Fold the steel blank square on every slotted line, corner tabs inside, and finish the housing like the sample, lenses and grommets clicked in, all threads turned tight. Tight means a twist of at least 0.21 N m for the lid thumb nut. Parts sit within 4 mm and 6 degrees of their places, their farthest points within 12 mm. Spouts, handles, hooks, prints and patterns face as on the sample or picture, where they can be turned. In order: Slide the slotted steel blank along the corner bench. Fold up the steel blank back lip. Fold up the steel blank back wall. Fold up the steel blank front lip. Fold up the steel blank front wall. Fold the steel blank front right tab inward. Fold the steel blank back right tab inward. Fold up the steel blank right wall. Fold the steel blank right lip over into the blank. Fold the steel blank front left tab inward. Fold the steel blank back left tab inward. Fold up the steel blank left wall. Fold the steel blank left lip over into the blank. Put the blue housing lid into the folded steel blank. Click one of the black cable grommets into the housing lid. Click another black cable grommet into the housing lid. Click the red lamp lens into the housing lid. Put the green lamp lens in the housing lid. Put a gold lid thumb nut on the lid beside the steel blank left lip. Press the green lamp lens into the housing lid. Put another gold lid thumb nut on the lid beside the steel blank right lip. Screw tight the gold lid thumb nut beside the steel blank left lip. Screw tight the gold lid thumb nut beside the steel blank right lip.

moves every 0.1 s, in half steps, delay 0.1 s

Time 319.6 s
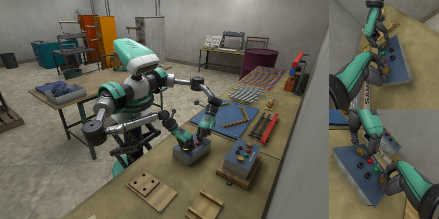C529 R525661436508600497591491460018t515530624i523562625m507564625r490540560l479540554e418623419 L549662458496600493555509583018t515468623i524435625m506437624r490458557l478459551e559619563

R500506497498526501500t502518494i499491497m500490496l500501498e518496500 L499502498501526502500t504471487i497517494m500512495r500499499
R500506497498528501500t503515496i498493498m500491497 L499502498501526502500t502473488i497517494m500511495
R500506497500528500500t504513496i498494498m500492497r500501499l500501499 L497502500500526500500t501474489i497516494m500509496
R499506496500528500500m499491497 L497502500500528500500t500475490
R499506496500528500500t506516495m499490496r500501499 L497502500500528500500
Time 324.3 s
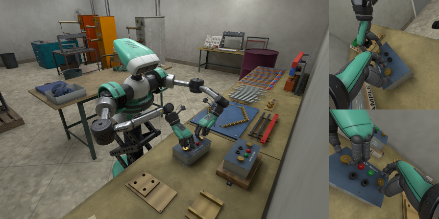C529 R525658435504600496570494428034t515522624i524571625m506571625r490540566l478539559e428622420 L549658458494600496582507557034t515478625i523429626m506429625r490460566l478461560e556618552

R500504500504440505500e461496494 L498502501505420496500e521480566
R498500501500426500500 L498498504500402500500
R497496503499424498500 L497496505498402501500
R497496500500426497500 L497496503497406503500e505454543
R499500498502428499500 L496500501498408501500
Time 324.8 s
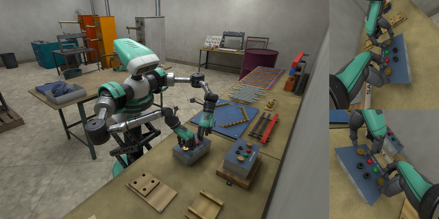C529 R525658435499600499595500470034t515522624i524571625m506571625r490540566l478539559e421621419 L549658458501600501532499595034t515478625i523429626m506429625r490460566l478461560e559611564

R500500497500428500500 L496502501498406501500e497472503
R500502500500426500500 L497504500498404501500
R500504500500424500500 L499504498498400501500
R500504500500422500500 L500504497501398502500
R499504498502438496500 L500504497499418498500
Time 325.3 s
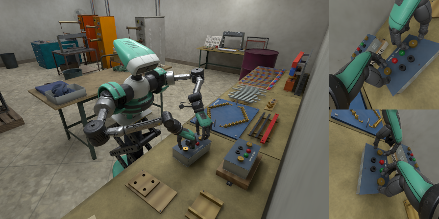C529 R525659435500600500594501535034t515522624i524571625m506571625r490540566l478539559e421623419 L549659459500600500449500586034t515478625i523429626m506429625r490460566l478461560e558603563

R499506498505468493500 L499506498495456494500
R497508500506492492500 L498508501495486491500
R496508501508500491500 L497508503495498491500
R497504500504500492500 L497506503495502494500
R499502498502500496500 L498504501497502497500
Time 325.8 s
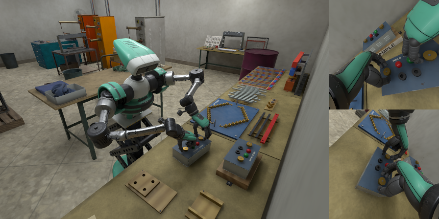C529 R525660435505600504580493560034t515522624i524571625m506571625r490540566l478539559e423627420 L549660458505600496421507561034t515478625i523429626m506429625r490460566l478461560e556603556

hold
hold
hold
hold
R499504498t500501500m500499500 L500500500t500497500i500502500m500501500
R499508498t501509498i499497500m500496499r500500499l501500499 L500504500t501488498i500506499m500505499r500500498l501500498
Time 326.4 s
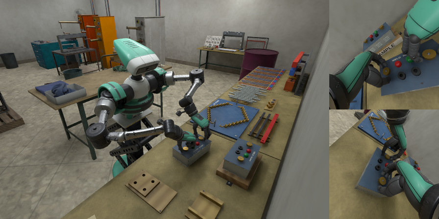C529 R525661435507600505580491560034t515522624i524571625m506571625r490540566l478539559e422627420 L549661458506600495422508562034t515478625i523429626m506429625r490460566l478461560e556603557

R500508500t500502500i500499500m500498500r500500501l501500500 Lt500495500i500505500m500505500r500501500l501500500
R500508500t500504500i500496500m500496500r500500501l500500501 L500504500t500496500i500505500m500504500r500500501
Rm500496501 Lt500503500i500499500m500504500r500500501l500500501
Ri500496500m500495500 Lt500494498i500504499
Rt499503500i500496500m500496500 Lt502478492i499512496m500509496r500500497l500500498
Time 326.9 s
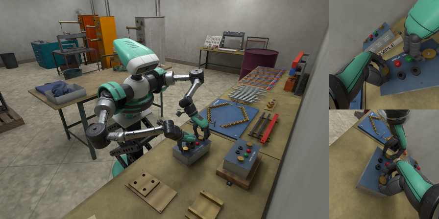C529 R525661435507600505580491559025t516527624i524567625m506566626r490540567l478539560e422627420 L549662458506600494422508562023t515472624i523433625m506435625r490460566l479461560e556604557

Ri500499500m500500499 Lt504466486i498518494m499515493
Rt501512497i499495499m500493497r500500498l501500499 L500500500500510500500t503474490i498514495m500511495r500500497l501500497
Rt502527490i498488496m499486494r500500497l501500497 L500498500499522498500i498515496r500500497
Rt504538482i497481493m499480491r500500497 L502498499499528498500r500500497l501500498e506496526
Rt504536483r500500497l501500497e499496498 L500498497500530500500t502471488i497517494m499512495r500500497l500500498
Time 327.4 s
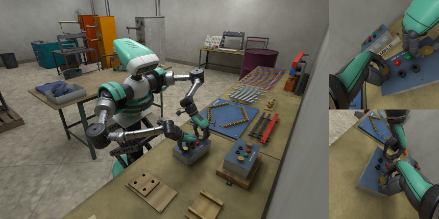C529 R525661435507600505580492560019t515530623i524565625m506564625r490540564l479539558e422628420 L549662459506600494428509569018t517469623i524434625m506437624r490460562l479461556e557604559

Rt505537483i497481493m500480491r500500497 L497498497500530500500t501469487i497519493r500500497l500500498
Rt504535484r500500497l501500498 L499498498500530500500t501468486i497520493m500513494l500500498
Rt503532486i498483494m499482492r500500497l500500498 L499498498500530500500t500470487i497519493m501512495r500499497l500499498
Rt502528488i498486495m498485493l500500498 L499498498500528500500t498473488i497517494m501511495l500499498
Rt502525491i498488497m498487495r500501497l500500498 L497498497500518500500t496475490m501509496l500499498
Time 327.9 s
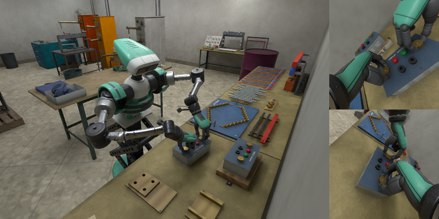C529 R525661435507600505580492559019t516530624i524564625m507564625r490540560l479539554e422627419 L549662459504600493448508585017t520468623i524434625m505439624r490460558l479460553e559604565

Rt502521493i498490497m499488496l500501498 Lt495477491i498516495m501508497r499499499
Rt502520493m500489496r500501498 Lt494478492m501507497l500499499
Rt501518494i498491497m500490496r500501498l500501499 Lt493479492i497515495m501506497r500498499
Rt501516495i498492497m500491496l500501499 Lt492481493i497514496
Rt501518494r500501499 Lt492482493i497513495m501505497
Rt501514496i499493498m500492497 Lt493486495i498510497m501504498
R498504501t500505499i500498500m500497499 L496498498t498495499i500504499m500502500
R500502500t500499500i500501500m500501500r500499500 L497496500t501501500i501500500m500500501
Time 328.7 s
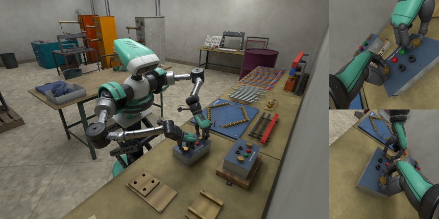C529 R525661435507600505580492560020t515529624i524564625m506564625r490542556l478541551e422627420 L549662458504600493452508588018t520468623i524433625m505438624r490457556l478458551e559605566

R500498500t500499500i500501500m500501500 L500496500t501501500i500499500m500499500
R500496500t500498500i500502500m500502500 L500496500t500501500i499499500m500498500
Rt500498500i500502500m500502500 Lt499502500i499498500m500497500
R498494501t500497500i500503500m500503500 L498494501t499502500i500498500m500497500
R498474501t500495500i500505500m500506500r500500503l501498502 L500476503t497507500i500495500m501492500r500502504l500501503
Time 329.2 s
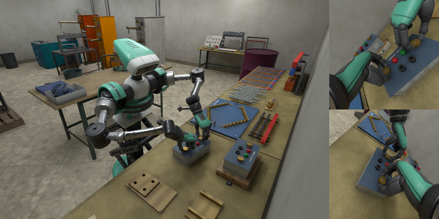C529 R525661435507600505580491560026t515526624i524567625m506567625r490541556l478541551e422627419 L549661458504600493453508588024t520472624i524431626m505435625r490457556l478458551e559605566

R497452500t500497500i500502500m500504500r500499504l501498505 L501454504500502500500t497504501i500499500m501495500l500501504e498478510
R484438500500508500500t500493500i500507500m500508500r500499507l500499504 L506438516500506500500t497508500i500495499m501492500r500501503l500501502e498474523
R466438497500518503500t500489501i500511501m500511500l500500503 L511434535501510502500t497511500i500491499m500489500r500501505l501502503e499474543
R447450492499526506500t500487501i500512500m500512500r499501503l500500502 L519442560505516503500t498513500i500488500m500488500l501502503
R435462491498532507500r500500502 L525452580508524504500r500500504l501501503
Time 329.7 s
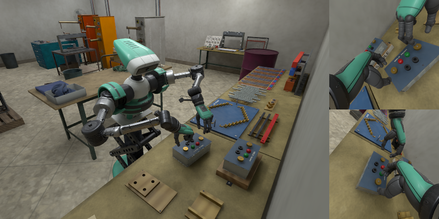C529 R520648434506600504585492553049t515515624i524579626m506579626r491540564l479539556e419622419 L551648463503600493458508590047t516484624i524422625m506422625r491460562l479461556e559600571

R430470491497536505500t500496500r500500502l500500502 L529458588508526504500r500500502
R430470491497536505500 L528462586507526502500r500500502l500500502
R430472488499536506500l500500502 L523468572507522502500
R433474488499534506500 L516476554507516502500
R445478491499528506500 L509488529504508502500
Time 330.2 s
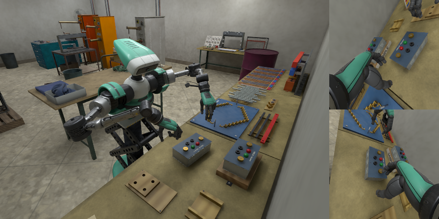C529 R502640431503600501597497523060t515509625i524584625m506584625r490540566l478539559e400617420 L558638484500600499478501597060t515490624i524416625m506416625r491460566l479462559e558601592

R461484494498520504500
R479492497500510503500 L501500502
R493496498
hold
hold
